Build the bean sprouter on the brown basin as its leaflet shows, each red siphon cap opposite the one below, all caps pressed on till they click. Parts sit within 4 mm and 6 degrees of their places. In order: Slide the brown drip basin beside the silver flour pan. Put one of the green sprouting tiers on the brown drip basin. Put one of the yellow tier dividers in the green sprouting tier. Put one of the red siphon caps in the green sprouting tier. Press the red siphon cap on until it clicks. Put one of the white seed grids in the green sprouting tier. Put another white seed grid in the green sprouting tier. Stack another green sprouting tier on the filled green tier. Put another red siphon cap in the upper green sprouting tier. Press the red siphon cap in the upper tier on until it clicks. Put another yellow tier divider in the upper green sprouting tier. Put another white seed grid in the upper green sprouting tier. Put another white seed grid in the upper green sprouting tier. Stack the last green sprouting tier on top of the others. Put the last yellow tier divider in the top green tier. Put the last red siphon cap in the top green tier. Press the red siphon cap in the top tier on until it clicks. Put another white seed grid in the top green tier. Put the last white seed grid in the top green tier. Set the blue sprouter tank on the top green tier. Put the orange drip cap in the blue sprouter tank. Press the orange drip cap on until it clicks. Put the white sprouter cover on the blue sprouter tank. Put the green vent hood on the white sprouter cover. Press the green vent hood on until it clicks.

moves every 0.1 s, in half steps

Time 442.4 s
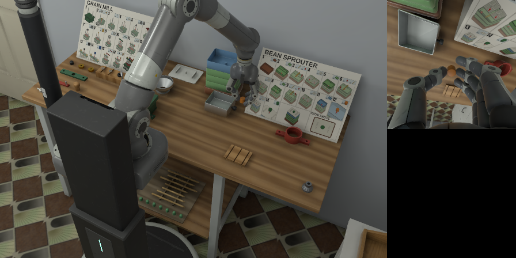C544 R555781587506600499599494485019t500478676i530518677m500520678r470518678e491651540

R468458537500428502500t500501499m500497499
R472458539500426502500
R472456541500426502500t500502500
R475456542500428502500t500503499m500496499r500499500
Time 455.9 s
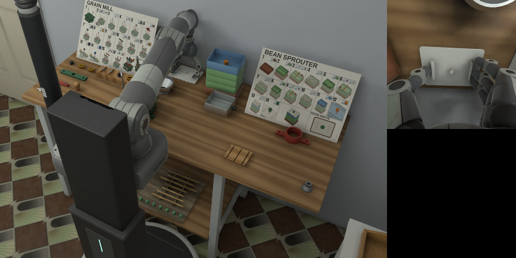C544 R496811670499600501410498544096t500438676i530560678m500558678r470560678e481711577

Rt500503500i500495500m500496500r500495500
Ri500495500m500501500r500495500
Rt500502500
Rt500504500
Rt500500501i500499500r500499500
Rt500506501i500497500m500497500r500496500
Rt500512500i500493500m500494500r500493500
Rt500517499i500491500m500491500r500491500
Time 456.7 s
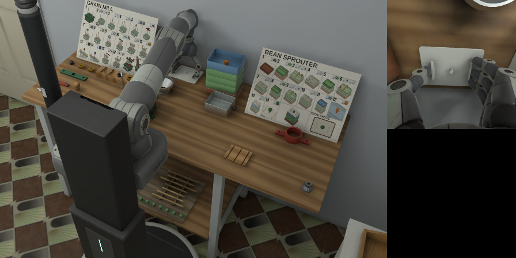C544 R496811671499600501410498544094t500440676i530555678m500557678r470555678e481711577

hold
R500492500i500491500m500492500r500490500
R500474500t500513500r500491500
R503446494t500511500i500493500m500494500r500492500
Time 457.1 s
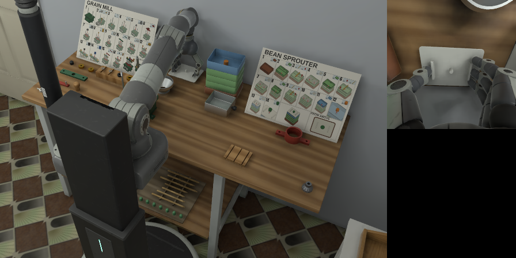C544 R496807670498600501410498544091t500441676i530554678m500556678r470554678e481709577

R507416483t500510500r500493500
R511394474t500510500i500494500m500495500r500494500e522408470
R515386466500498500500
R518382461i500495500
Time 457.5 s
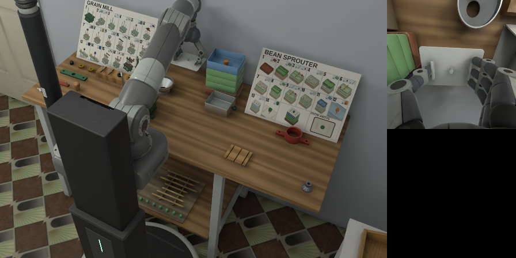C544 R499784664498600502410498544092t500441676i530554678m500556678r470554678e485690571

R520382459
R522386459498498502500
R523394464
R527412465
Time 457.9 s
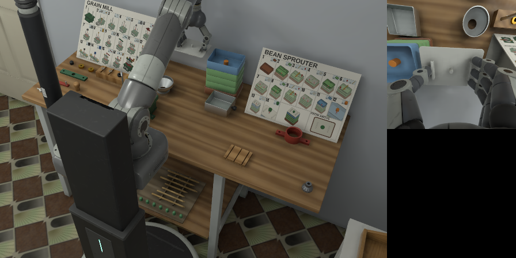C544 R504760656498600502410497543092t500441676i530554678m500556678r470554678e487672561

R530440463
R548466454498498500500
R574482445
R598488448498496502500
